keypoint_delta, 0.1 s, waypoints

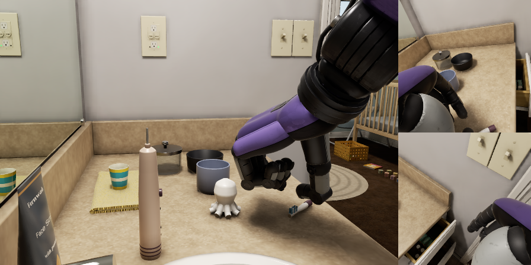R 416 75 949, -18 90 -39, -38 31 87, 122, tips 26 -19 216, 27 183 217, 11 76 130, -17 70 116, -37 68 104. L 177 247 613, 22 94 27, 71 4 -71, 9, tips 29 -57 196, 31 -108 198, 10 -76 130, -17 -71 115, -37 -69 104. Camera 290, 0 21 98, 100 0 0

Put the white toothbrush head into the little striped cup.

R500501500502498495499501503t500500500i501500500m501500500r500500500l501499501 L504513498498499503505500496t500500500i499501500m500500500r500500500l500500499
